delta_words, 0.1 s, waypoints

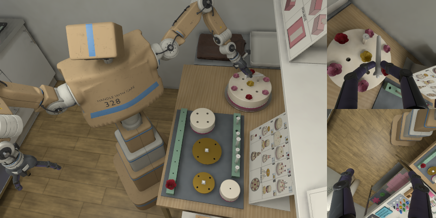R -555 835 329, 0 100 0, 88 0 48, 126, tips 0 -74 146, 0 74 147. L 386 1112 1002, 59 78 -19, 32 -44 -84, 10, tips 0 5 145, 0 -21 146. Base. Camera 1322, -9 81 58, 99 11 0

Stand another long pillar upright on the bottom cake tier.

R right 0 tipaway 0 L right 4 up 5 near 1 tipnear 4 ccw 6 close 10t500497499i500505499 B500500499
